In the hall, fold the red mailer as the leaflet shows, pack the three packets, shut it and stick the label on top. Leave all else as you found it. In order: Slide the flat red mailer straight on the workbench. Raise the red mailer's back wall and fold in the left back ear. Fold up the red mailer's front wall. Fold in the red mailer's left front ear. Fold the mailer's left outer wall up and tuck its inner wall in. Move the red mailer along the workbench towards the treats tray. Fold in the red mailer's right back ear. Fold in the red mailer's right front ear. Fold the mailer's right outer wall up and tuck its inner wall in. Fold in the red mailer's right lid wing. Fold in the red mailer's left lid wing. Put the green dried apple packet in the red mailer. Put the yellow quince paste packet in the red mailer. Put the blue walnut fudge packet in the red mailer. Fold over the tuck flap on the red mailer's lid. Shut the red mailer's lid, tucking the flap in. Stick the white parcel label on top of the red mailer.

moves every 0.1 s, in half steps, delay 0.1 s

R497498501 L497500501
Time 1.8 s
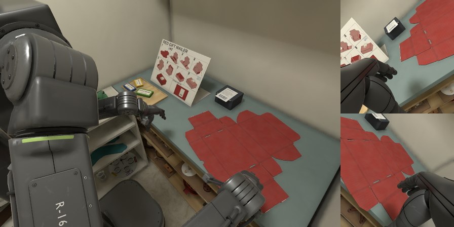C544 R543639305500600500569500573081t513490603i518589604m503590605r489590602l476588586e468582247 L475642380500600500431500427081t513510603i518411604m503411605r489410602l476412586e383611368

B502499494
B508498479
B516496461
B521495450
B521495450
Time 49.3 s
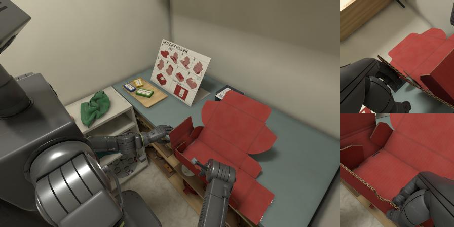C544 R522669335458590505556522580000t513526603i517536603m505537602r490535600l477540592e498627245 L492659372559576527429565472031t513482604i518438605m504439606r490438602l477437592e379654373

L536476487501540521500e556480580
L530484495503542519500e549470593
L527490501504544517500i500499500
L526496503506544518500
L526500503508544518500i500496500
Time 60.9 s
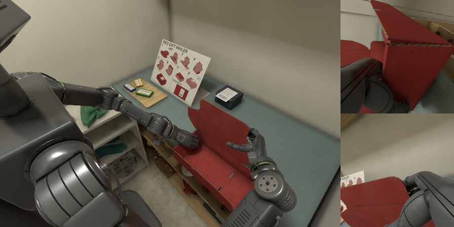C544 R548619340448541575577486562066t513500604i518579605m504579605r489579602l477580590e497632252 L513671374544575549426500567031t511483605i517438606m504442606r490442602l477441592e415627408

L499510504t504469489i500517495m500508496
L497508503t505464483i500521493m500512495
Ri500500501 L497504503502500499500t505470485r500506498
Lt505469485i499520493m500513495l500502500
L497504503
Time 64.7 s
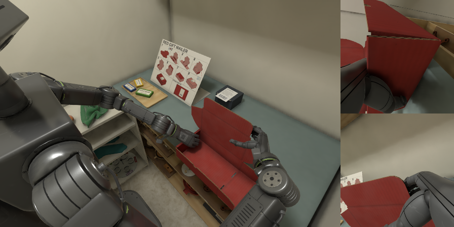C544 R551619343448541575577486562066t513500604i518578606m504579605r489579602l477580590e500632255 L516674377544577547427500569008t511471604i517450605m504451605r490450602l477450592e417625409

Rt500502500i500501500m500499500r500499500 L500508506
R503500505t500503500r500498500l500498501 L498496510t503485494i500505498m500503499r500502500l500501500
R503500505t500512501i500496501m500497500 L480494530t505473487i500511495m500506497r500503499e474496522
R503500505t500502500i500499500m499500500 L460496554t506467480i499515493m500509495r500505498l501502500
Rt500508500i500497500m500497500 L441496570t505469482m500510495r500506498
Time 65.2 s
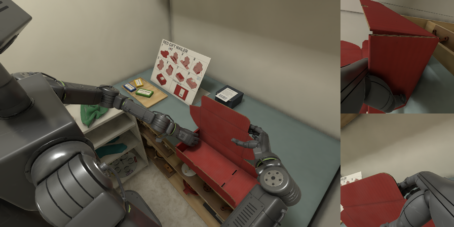C544 R553619344448541575578486562059t513506605i518577606m504577605r489577602l477578591e501632255 L515674380544576548427499569005t512468603i518452604m504451605r490450602l477451592e416625410

R497496503t500495500i500500499m500499500 L433498576t505468481i499516493m500511495l500502499
L433498576501502496500
R501498502m500501500 L435500576
L435500576500502498500i503516493
R501500502 L433500576500502498500
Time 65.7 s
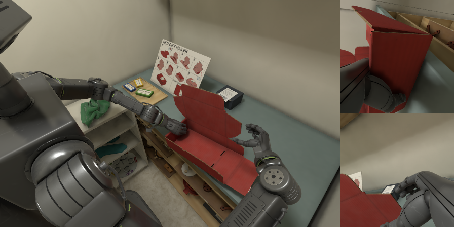C544 R553619344448541575578486562061t513503605i518577605m504576605r489577602l477578591e501631256 L501674396546575548428500569003t512468603i514451604m502452604r489453601l477453591e401621420

L433500576
R500498502 L434500574t503469481i503517492
R500498502 L436500575500502500500
R496500509498500500500 L436500575
R474510539487500495500 L435500576i498516493
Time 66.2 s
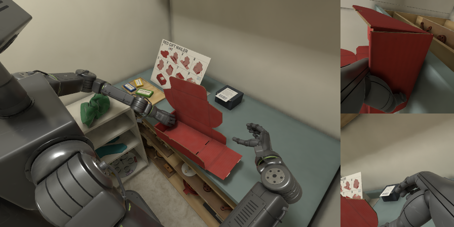C544 R554619345448541575577486562062t513502605i518577605m504577605r489577602l477578591e502631256 L487673412547575547429500570003t513468603i519452604m502452604r489453601l477453591e386614428

R448518574478502490500 L436500575t502471484i498513495
R429524600469502486500 L439500569t502470483i499514494
R423526608467502485500 L447500561t501479490i501511495m501507497r501502499
R421528610465504485500 L465496541t500492497i499504498m501502499r500501500
R424532605467504483500 L482488520t499500500i498499500m500499500r500499500
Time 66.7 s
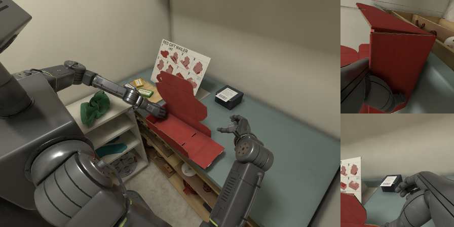C544 R542624362452558566577492563062t513502605i518577605m504577605r489577602l477578591e505630260 L475673426547575547429500571004t512469603i517452604m503452605r490453602l477453591e375605432

R438554581471506482500 L493456502500500500500t500501500i499498500l500498500
R455580555476506480500 L496428493497496503500t500500499i499497500m499498500r500498500l500497500
R473606526481506477500 L497420487489488510500t501500499i499497500m500497500r500498500l499498500
R482622508484508475500 L500434484483480516500t501505499i499494500m500494500r500493500l499495500e513450514
R488632499486508474500 L500450484480476522500t501512500i500487501m500489500r500488500l499489501e524454512
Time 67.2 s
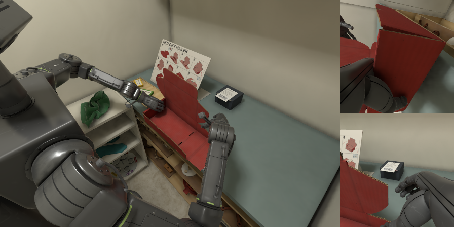C544 R532641376465576554579493561062t513502605i518577605m504577605r489577602l477578591e505633270 L473663427542578546426500568012t512474604i515449604m502449605r489450602l477449591e372597434

R488634499486508474500 L502456482478474523500t501519500i501482501m500485500r500484500l500482501
R475626510489506479500 L503462480478474523500t500519500i502480501m501482500r500483500l499479500
R464612520492504483500 L506468475476472521500t500515501i502483501m501484501r500486501l500485499
R469574517 L514482470473472518500i502491500r500489500l501490498
R481536510 L519494468470474513500i501498500
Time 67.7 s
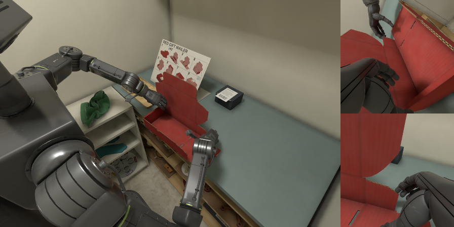C544 R527669378480585549580485558062t513502605i518577605m504577605r489577602l477578591e492643272 L473654422518591537414497550061t512497605i517422606m503425606r489426603l476424591e378589436

R494510500 L524502463468474511500m500498500
L524508463467474508500l501500500
L521524466467474508500l500501500
Ri500499500 L517546475466476510500l500500501
L510576486466478510500
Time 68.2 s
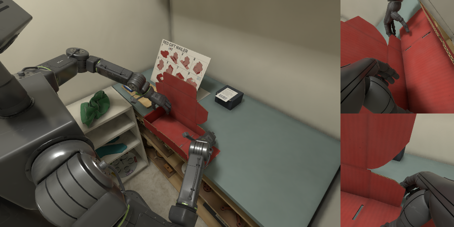C544 R527671378481585549580485558062t513502605i518577605m504577605r489577602l477578591e491644272 L478657415507598518406500534062t512498605i518423605m503424606r489423602l477423591e384591436

L507594496466482510500
L502588499476488506500
L500568500
L499550498
R497498495 L497540497e514516493
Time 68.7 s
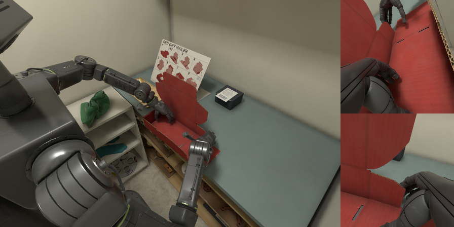C544 R527671379481585549580485558062t513502605i518576605m504577605r489577602l477578591e491644272 L479675414500600499403500525062t512498605i518423605m503424606r489423602l477424591e390601433

R484498482497502497500 L499526498
R467498469493502494500
R451500467488500491500
R440500477483500485500 Lt501498500
R434498492478498482500 Lm501498501
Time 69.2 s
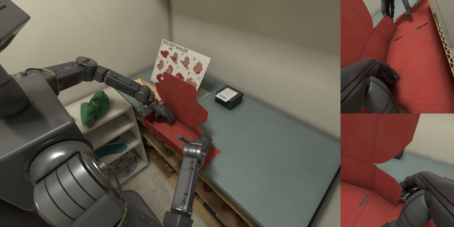C544 R521671374484588545580484558063t513502605i518578605m504577605r489577602l477578591e488645269 L479677413501600500403501525062t512499605i518423605m503425605r489423602l477424591e391601433

R431498503474500479500
R433496518473500477500 Lm501497501
R437498529473500477500 Lt501497500i500501500
R446498542473500475500i500497501
R456498553474500473500
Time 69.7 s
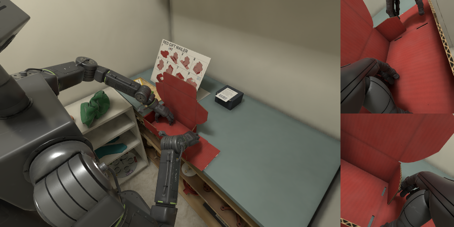C544 R508671375500596527577483561062t513502605i517577605m504577605r489577602l477578591e481649274 L479677413501600500403501525063t513499604i518423605m503425605r489423602l477424591e391601433

R467498556481498470500e490506572 Lm500497502
R478498556492494467500e496500557 Lt500496501m500496502
R489500551506488468500
R495502544516484471500
R499502529515488481500i501501499
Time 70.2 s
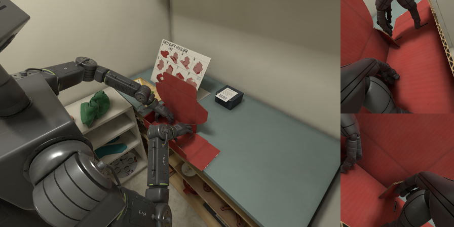C544 R503670388523595522568468566061t513502605i517574606m504577605r489577602l477578591e478650288 L479677414501600500403501525062t513499604i518424605m503424605r489423602l477423591e391601433

Ri501502499 Lt500496500
R501500504505498497500
Ri501503500 Lm500495501
R500500500 Lm500495502
Ri500503500 Lt500495501
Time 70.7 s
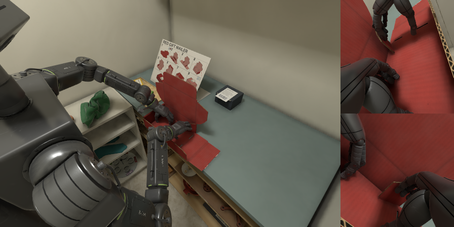C544 R503671390526593527565462566062t513502605i518575605m504577605r489577602l477578591e478650287 L479677414501600500403501525062t513498604i518424605m504424605r489423602l477423591e391601433

R499496496
R495466478
R491434454501498502500
R492420426511494507500 Lm500495501
R497428406521488514500 Lt500495500
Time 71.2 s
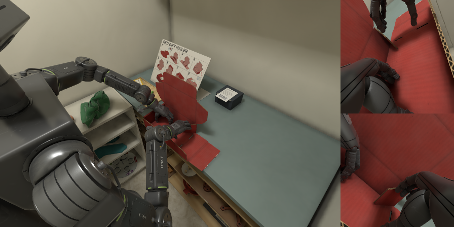C544 R501662384525592529564462566063t513502605i518578605m504577605r489577602l477578591e479650282 L479677414501600500403501525061t513498605i518424605m504424605r489423602l477423591e391601433

R496450392525484517500i500499500e530470359
R490470386524484519500e525454345 Lm500495501
R480494382519484515500
R471514379513486514500t499498499
R465534386508486510500 Lm499494501
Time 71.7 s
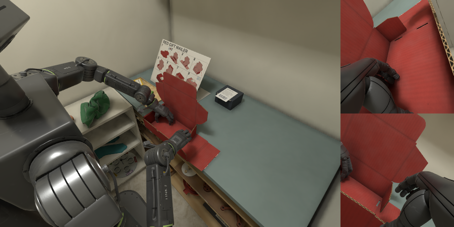C544 R498656360510588546562458567062t513503605i518577605m504577605r489577602l477578591e483641250 L479677414501600500403501525062t513498604i518424605m504424605r489423602l477423591e391601433

R464550398506490510500
R473576429
R487594462
R513576499 L498516500
R535542523498498500500
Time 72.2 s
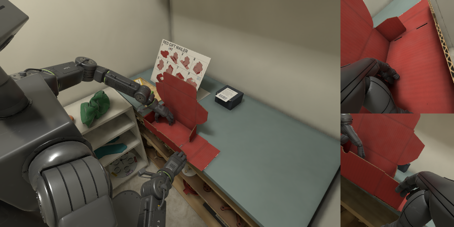C544 R493671346504587549560459568062t513502604i518577605m504577605r489577602l477578591e473634234 L479677413501600500403501525061t512498604i518424605m503423605r489423602l477423591e391601433

R547512543497492497500 Lm500495502
R543502552496486493500 Lt502495501
R533498558493480488500
R519498563491476485500 Lm501494501
R505498563490474483500
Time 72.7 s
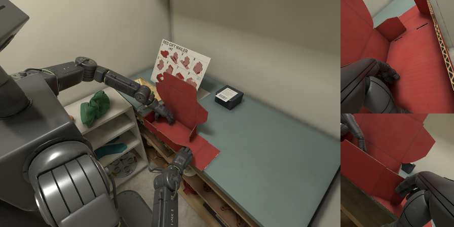C544 R501673355505588546552458574062t513502604i518576605m503576605r489577602l477578591e483636242 L479677413501600500403501525061t512498605i518424605m503424605r489423602l477423591e391601433

R490498564490474483500 Lt502495500
R475496558488478483500e543506558
R464496551485482484500e530510559
R457494539480488489500
R453490529472492495500i501502500
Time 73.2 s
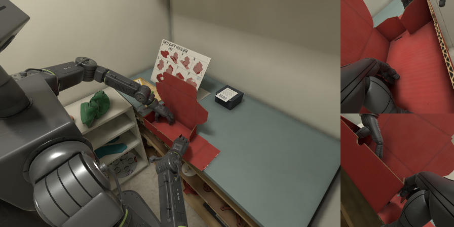C544 R497672367509592539534460585062t513502604i517576605m504577605r489577602l477578591e494637255 L479677414501600500403501525062t513498604i518424605m504424605r489423602l477423591e391601433

R456488520467496502500 Lt501494500
R460486512463498507500 Lm500493502
R472490505471500509500
R485494500 Lt501494501m499493502
hold
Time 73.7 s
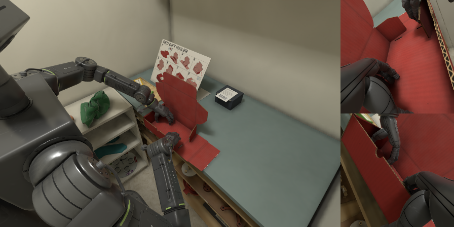C544 R489670370506598518532481593063t513502604i518577605m504577605r489577602l477578591e497639267 L479677414501600500403501525062t513498604i518424605m504423605r489423602l477423591e391601433

hold
Ri500499500
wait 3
R500500498i500499500
Lm500493501
hold
hold
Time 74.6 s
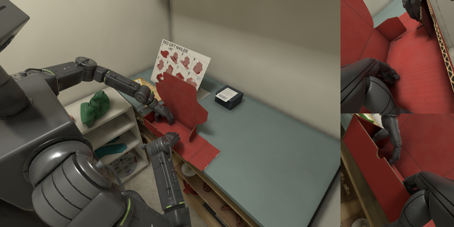C544 R489670370506598517533483593062t513502604i518577605m504577605r489577602l477578591e497639268 L479677414501600500403501525061t513498605i518424605m503424605r489423602l477423591e391601433

Re486510499
Re454528495 Lm499493501
R500500500i499499500e421546494
Re399554499
Re387554506
Re379550515
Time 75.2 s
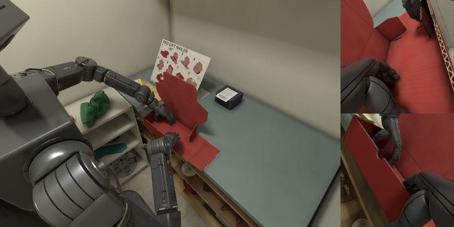C544 R488670370505598517532483593062t513502604i517576605m504577605r489577602l477578591e487645268 L479677413501600500403501525061t512498605i518424605m503424605r489423602l477423591e391601433

Re397536517
Ri501499500
hold
Lt502495500
hold
